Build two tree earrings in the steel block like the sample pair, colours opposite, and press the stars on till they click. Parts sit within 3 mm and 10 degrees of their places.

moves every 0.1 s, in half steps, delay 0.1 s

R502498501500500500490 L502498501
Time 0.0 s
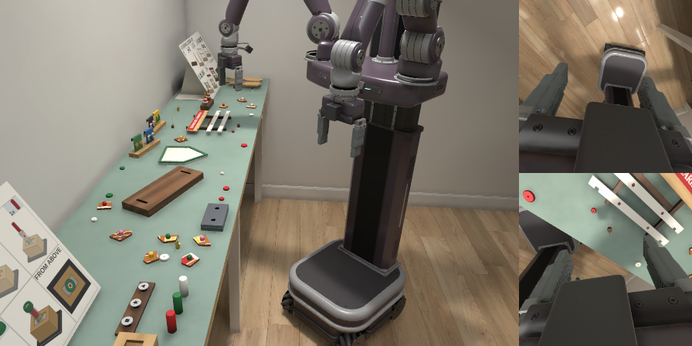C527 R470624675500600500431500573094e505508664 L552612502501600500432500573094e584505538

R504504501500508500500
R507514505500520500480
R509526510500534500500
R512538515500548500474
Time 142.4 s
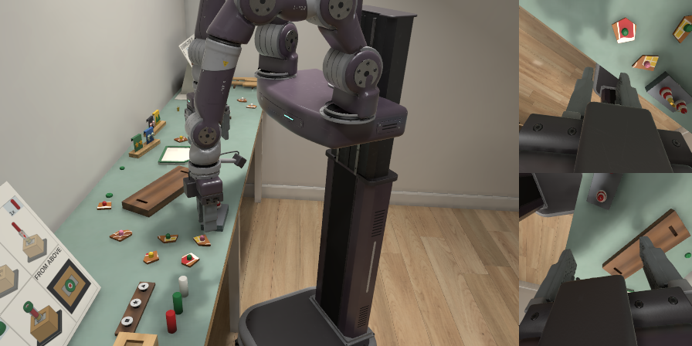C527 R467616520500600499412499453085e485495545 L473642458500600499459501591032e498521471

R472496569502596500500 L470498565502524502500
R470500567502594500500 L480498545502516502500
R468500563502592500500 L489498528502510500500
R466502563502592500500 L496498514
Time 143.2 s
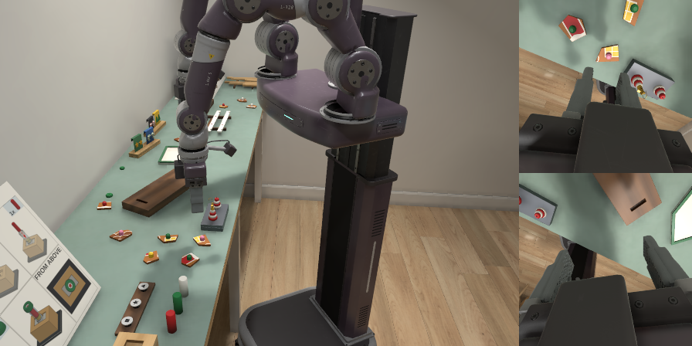C527 R452615549501600499445501583094e476494561 L465641476500600500480500598032e494521482

R479502519502528500500 L502498500
R488500510500512500500
R498498502500504502500
hold
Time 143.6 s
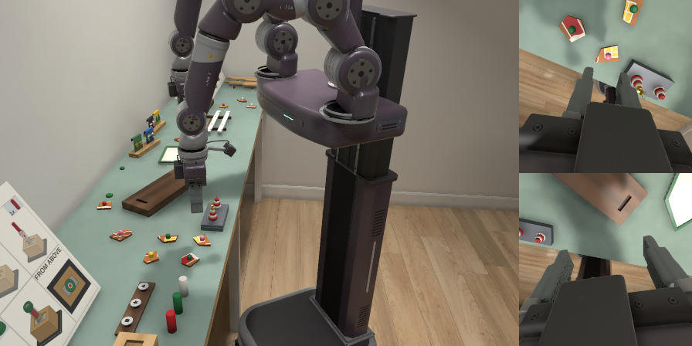C527 R447616554501600500465500594094e473495564 L464641476500600501480500598032e494522482

hold
hold
hold
R504500500
R504500498
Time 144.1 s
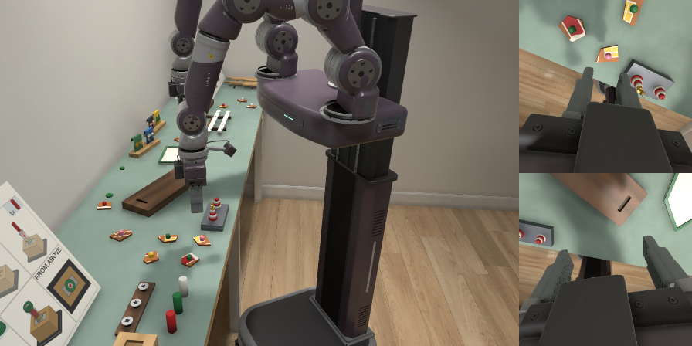C527 R447616554500600500466500594094e473495564 L464641476500600501480500598032e494522482

hold
hold
hold
B496502497
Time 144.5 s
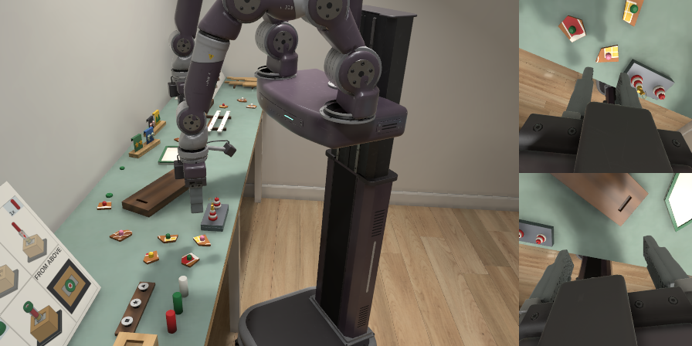C527 R447616554500600500466500594094e473495563 L464641476500600501480500598032e494522482

B485507487
B472514475
B461519466
B456522462
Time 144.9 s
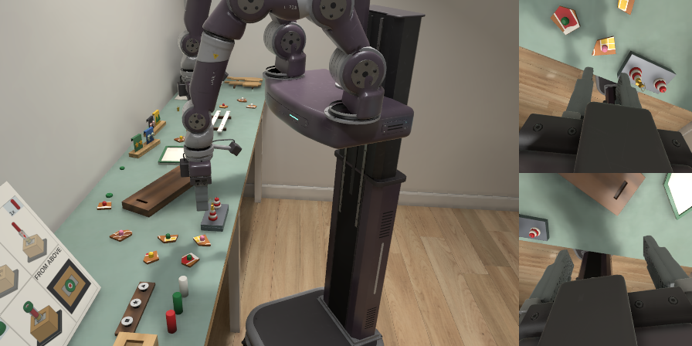C527 R456617559501600500471500596094e481495566 L469642481501600500485500599032e499521484

B458521464
B466517471
B479510482
B494502493
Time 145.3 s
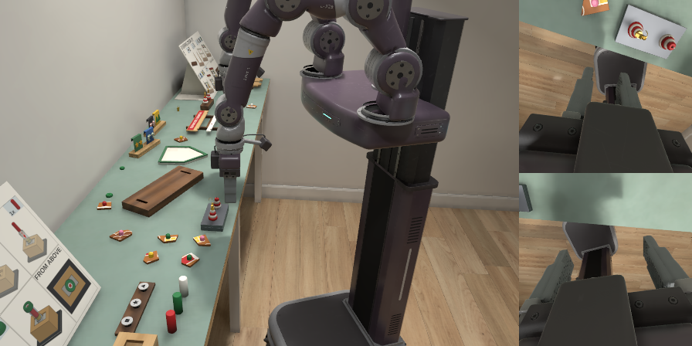C527 R480616567499600500481500598094e504495572 L485641488500600500495500600032e513522488

R488504501 B500494497
B500486494
B498478490
B496471486
